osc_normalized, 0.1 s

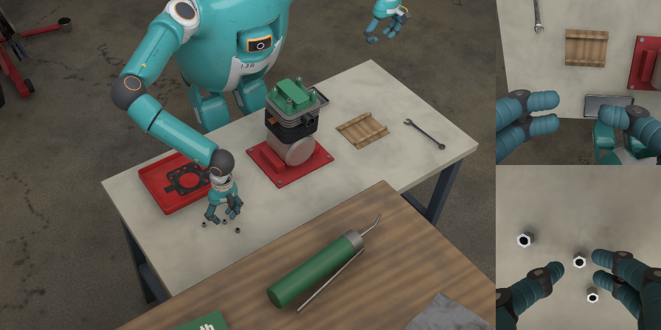R 506 -371 33, 0 -1 -100, -3 100 -1, 26, tips 0 -22 145, 12 21 147, -12 21 146. L 423 248 351, 1 0 -100, -1 -100 0, 32, tips 0 25 129, 12 -24 130, -12 -24 130. Base. Camera 1367 -857 1374, -55 37 -75, 56 83 -1

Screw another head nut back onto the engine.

[0.000, 0.002, -0.028, -0.001, 0.004, 0.005, 0.70, 0.000, 0.015, 0.000, 0.000, -0.016, 0.000, 0.000, -0.016, 0.000, 0.000, 0.000, 0.000, 0.000, 0.000, 0.000, 0.50, 0.000, 0.000, 0.000, 0.000, 0.000, 0.000, 0.000, 0.000, 0.000, 0.000, 0.000, 0.000]
